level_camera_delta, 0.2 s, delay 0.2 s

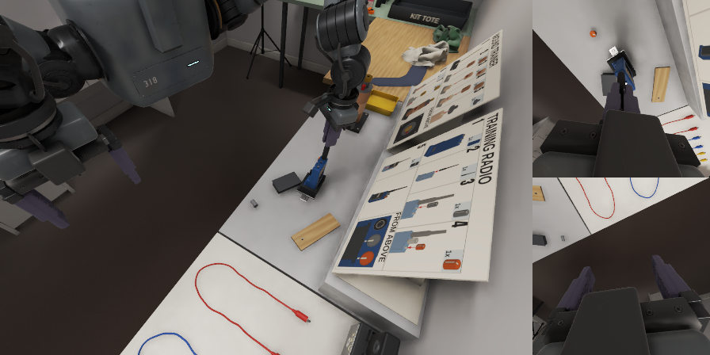R -243 288 189, 0 100 0, -71 0 -71, 94. L 176 464 483, 0 100 0, 29 0 -96, 8. Base. Camera 673, 0 80 60, 100 0 0

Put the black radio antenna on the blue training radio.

R499500500 L499503500500541500515
